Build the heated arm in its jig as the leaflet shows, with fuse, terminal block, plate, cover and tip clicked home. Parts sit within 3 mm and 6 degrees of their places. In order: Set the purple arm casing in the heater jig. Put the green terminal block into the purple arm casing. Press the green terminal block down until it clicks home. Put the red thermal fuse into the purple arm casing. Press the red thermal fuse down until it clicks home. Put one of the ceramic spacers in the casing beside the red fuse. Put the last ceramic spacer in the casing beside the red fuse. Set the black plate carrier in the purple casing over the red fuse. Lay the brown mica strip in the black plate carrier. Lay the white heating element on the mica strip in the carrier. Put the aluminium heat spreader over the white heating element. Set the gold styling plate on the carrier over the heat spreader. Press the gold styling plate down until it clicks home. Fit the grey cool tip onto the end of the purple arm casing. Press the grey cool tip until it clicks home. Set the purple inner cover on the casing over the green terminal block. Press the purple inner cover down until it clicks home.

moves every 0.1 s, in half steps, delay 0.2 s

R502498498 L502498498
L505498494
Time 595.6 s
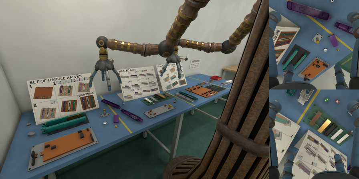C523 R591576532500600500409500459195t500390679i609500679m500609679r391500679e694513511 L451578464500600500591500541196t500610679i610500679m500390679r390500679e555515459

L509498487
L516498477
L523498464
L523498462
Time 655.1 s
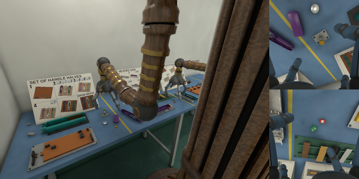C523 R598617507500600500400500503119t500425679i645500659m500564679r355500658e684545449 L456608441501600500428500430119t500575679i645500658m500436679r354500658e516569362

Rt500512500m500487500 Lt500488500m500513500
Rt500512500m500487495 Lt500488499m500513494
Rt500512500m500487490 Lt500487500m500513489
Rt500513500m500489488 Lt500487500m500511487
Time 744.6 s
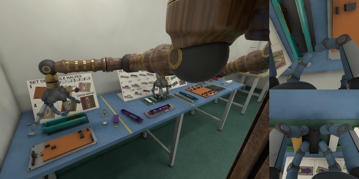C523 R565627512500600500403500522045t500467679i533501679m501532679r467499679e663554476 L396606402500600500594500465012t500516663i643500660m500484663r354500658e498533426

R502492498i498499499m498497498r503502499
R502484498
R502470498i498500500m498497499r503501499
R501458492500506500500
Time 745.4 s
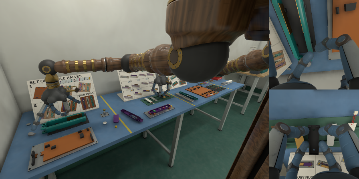C523 R564617508500600501406500535042t500469677i529500677m501531678r468498678e664554476 L396607402500600500594500465012t500516663i643500660m500484663r354500658e498533426

R495490418498574500500e491540483
R493496416500574500500e488550477
R495500414500576500500e484554473
R495500412498578500500e479556470
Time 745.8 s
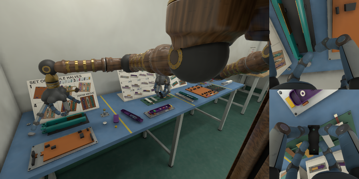C523 R563614491500600501437499578042t500469677i529500677m501530678r468498678e664562472 L396607402500600500594500465012t500516663i643500660m500484663r354500658e498533426

R495502416498576500500e477556466
R496506420498572498500e475554466
R497510432498562498500e484528481
R498512450500548500500e498496504
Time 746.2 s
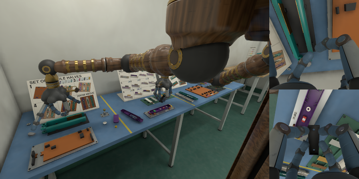C523 R561614472500600500490500600042t500469677i529500677m501530678r468498678e661575464 L396606402500600500594500465012t500516663i643500660m500484663r354500658e498533426

R500512470500528500500e505482514
R501514486e505484512
R502510496498502500500e502490506
Re502496502
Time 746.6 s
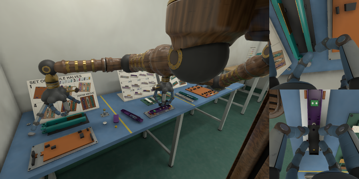C523 R561618463501600500521500598042t500469677i529500677m501530678r468498678e661573465 L396607402500600500594500465012t500516663i643500660m500484663r354500658e498533426

hold
hold
R502510500e502494504
R502520502e505488508
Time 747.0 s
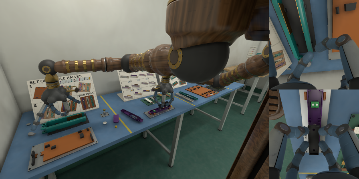C523 R561618463500600500521500598042t500469677i529500677m501530678r468498678e661573465 L396607402500600500594500465012t500516663i643500660m500484663r354500658e498533426

R502522502e507486509
R502518500e505486510
R502514498e505484510
R502510498e503484510
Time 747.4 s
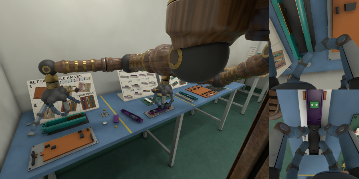C523 R561623463501600500521500598042t500469677i529500677m501530678r468498678e663570467 L396607402500600500594500465012t500516663i643500660m500484663r354500658e498533426

Re500490506
R502500500
Ri500499500
hold
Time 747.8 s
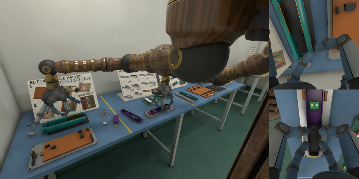C523 R561624463500600500521500598042t500469677i529501677m501531678r468498678e664568469 L396606402500600500594500465012t500516663i643500660m500484663r354500658e498533426

Rm499498499r502501499
Ri499500500m500499500r501500500
Rt500499500i501500500m500501500r499500500
Rt500498500i502500500m500502500r498500500
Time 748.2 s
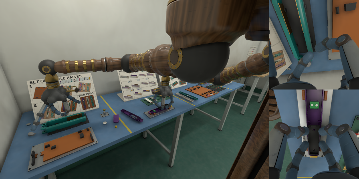C523 R561624463500600500521500598042t500469677i529500677m502531679r467498679e664568468 L396607402500600500594500465012t500516663i643500660m500484663r354500658e498533426

Rt500497500i503500500m500503500r498500500
Rt500497500i503500500m500503500r497500500
Rt500497500i503500500m500504500
Ri504500500m500504500
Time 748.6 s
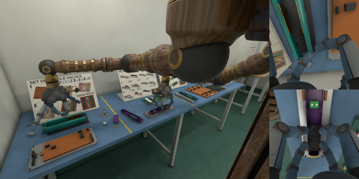C523 R561624463500600500521500598048t500466677i531501677m502533678r465498678e664568468 L396607402500600500594500465012t500516663i643500660m500484663r354500658e498533426

Rt500498501i504500501m499503500r498501500
R502492498t500498501i504500501m499502500r498502500e499486508
R502482498t500498501e499472518
R502470498i502499501e498458524
R502462500e496462520
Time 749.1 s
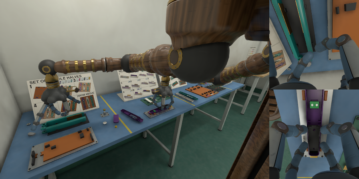C523 R561623463500600500521500598054t500463678i536501678m501537678r463499678e664565470 L396606402500600500594500465012t500516663i643500660m500484663r354500658e498533426

R502466500m499501500e495476512
R502478498
R502488500
R502494500
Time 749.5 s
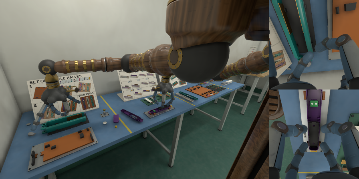C523 R561617463500600500521500598055t500463678i537500679m500537678r462500678e663559473 L396607402500600500594500465012t500516663i643500660m500484663r354500658e498533426

hold
hold
hold
Lt500511508m500488508
Lt500539519m500459520
